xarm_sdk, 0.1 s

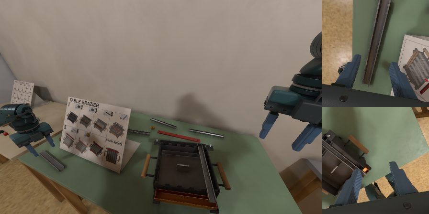R 301 -309 310, 0 0 -100, -69 -73 0, 50. L 506 537 83, -1 1 -100, 87 -50 -1, 50. Base. Camera 120 -5 506, 88 -5 -48, -5 -100 0
right.set_servo_cartesian([300.6, -309.3, 310.3, 179.9, 0.0, -43.5])
right.set_gripper_position(384)
left.set_servo_cartesian([506.3, 537.0, 83.1, -179.4, -0.3, 60.0])
left.set_gripper_position(390)
base.move(0.0, 0.0, 0.0)

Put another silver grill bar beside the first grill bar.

right.set_servo_cartesian([300.6, -309.1, 310.4, 179.9, 0.0, -43.5])
left.set_servo_cartesian([502.2, 535.2, 56.1, -179.4, -0.3, 60.0])
left.set_gripper_position(344)
base.move(0.1, 0.1, 0.0)
